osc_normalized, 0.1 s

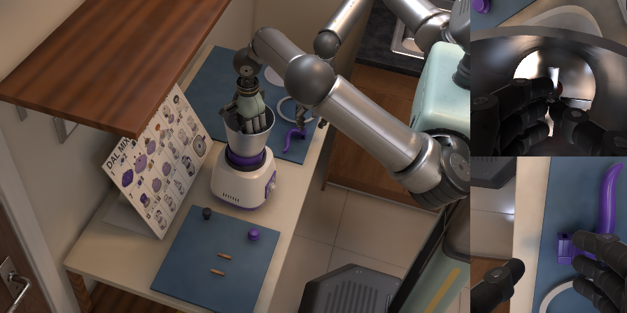R 397 -236 92, 0 -1 -100, 98 20 0, 41, tips 0 -30 145, 23 29 147, 0 29 147, -23 29 146. L 544 35 245, -9 5 -99, 82 -56 -10, 0, tips 0 9 145, 23 -5 146, 0 -8 147, -23 -5 146. Base. Camera 289 1053 1291, 18 -65 -74, -95 -32 5

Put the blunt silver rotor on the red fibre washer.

[0.000, 0.000, 0.000, 0.000, 0.000, 0.000, 0.34, 0.000, 0.000, 0.000, 0.000, 0.000, 0.000, 0.000, 0.000, 0.000, 0.000, 0.000, 0.000, 0.000, 0.002, -0.011, 0.000, 0.000, 0.000, 1.00, 0.000, 0.000, 0.000, 0.000, 0.000, 0.000, 0.000, 0.000, 0.000, 0.000, 0.000, 0.000, 0.000, 0.000, 0.000]
